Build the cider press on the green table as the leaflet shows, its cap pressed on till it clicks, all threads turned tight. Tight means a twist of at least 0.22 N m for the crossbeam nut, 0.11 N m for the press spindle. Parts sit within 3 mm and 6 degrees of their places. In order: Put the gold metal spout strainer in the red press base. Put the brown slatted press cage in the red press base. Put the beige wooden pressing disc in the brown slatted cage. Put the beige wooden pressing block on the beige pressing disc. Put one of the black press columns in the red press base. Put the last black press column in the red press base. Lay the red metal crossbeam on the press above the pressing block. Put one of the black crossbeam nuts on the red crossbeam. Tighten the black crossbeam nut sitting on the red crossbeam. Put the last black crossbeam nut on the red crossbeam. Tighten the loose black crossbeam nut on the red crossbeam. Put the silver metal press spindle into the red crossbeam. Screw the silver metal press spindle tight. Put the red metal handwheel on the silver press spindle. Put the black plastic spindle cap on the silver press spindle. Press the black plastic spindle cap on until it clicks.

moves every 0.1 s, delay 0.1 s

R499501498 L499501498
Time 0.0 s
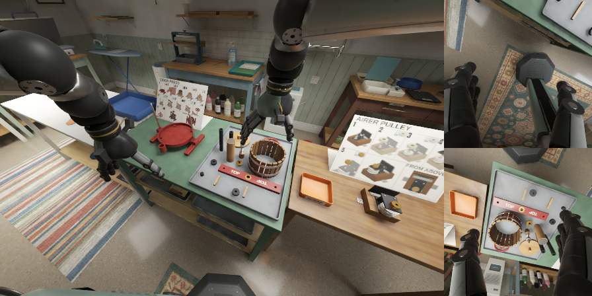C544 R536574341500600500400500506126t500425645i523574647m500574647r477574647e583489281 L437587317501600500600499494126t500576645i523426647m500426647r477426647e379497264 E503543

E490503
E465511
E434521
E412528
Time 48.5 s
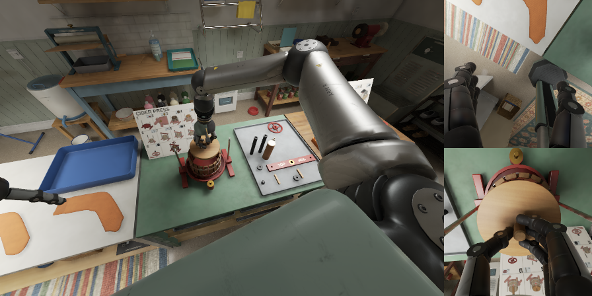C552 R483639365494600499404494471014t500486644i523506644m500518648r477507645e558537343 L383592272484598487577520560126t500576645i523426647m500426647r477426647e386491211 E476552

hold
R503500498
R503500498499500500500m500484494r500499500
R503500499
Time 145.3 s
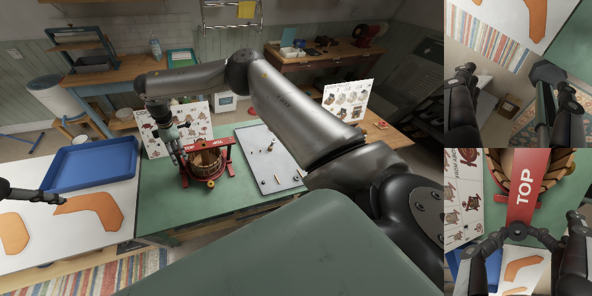C553 R449635355500600499539500408026t500477644i523582644m500521645r477581644e522539335 L383592272484598487577521560126t500576645i523426647m500426647r477426647e387490211 E476552

R505501498500557500500e478508489
R506501498500557500500e478507489
R506501498500556499500i500497501e478506489
R505502498500557499500e477505488
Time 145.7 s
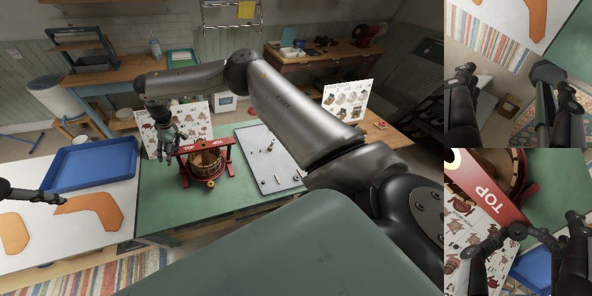C552 R449635355500600500455500411026t500477644i523581644m500521646r477578645e522539335 L383592272484598487577520560126t500576645i523426647m500426647r477426647e387490212 E476552

R505501498500558500500e477506488
R505501498500557500500e478507489
R505502498500557500500e478507489
R505501498500556499500e478507489
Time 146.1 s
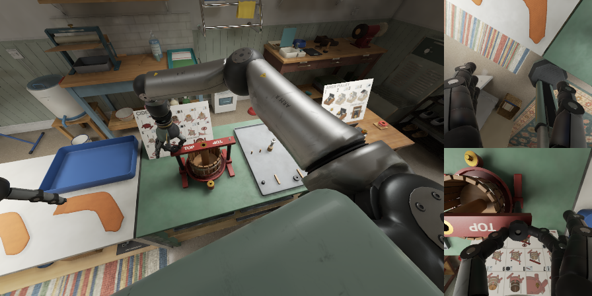C552 R448635355500600500402500478026t500477644i523578645m500521646r477578645e521539335 L383592272484598487577521560126t500576645i523426647m500426647r477426647e387490212 E476552

R505501498500556499500e478507489
R505502498500556500500e478508489
R505501498500557500500t500523490m500465483e478509489
R506501498500548499500t500511496m500483494e478507489
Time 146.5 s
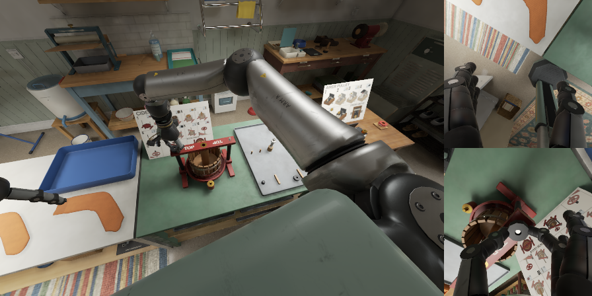C552 R449635355500600500420500560026t500477644i523578645m500521646r477578645e521539335 L383592272484598487577520560126t500576645i523426647m500426647r477426647e387490212 E476552

R506501498500535499500t500499500m500499500e478507489
R505501499500513500500m500500501e477505488
R505502499500488500500t500499500m500500499
R505501498500466500500m500500499
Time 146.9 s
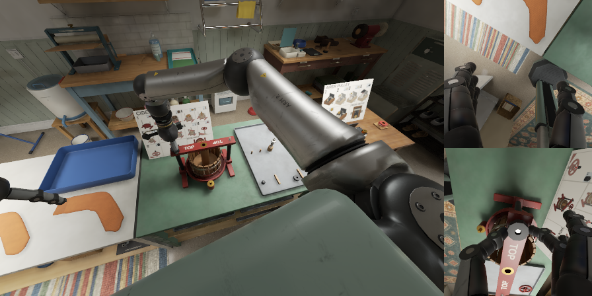C552 R449635355500600500442500582031t500475644i523578645m500524647r477578645e521538335 L383592272484598487577520560126t500576645i523426647m500426647r477426647e387490212 E476552

R503501498500451500500t500499500m500501500
R502501498500445499500t500495500i500504498m500504500r500505498
R502501497500443499500t500493500i500513493m500505500r500514492
R503501497500443500500t500495500i500514492m500505500r500517489
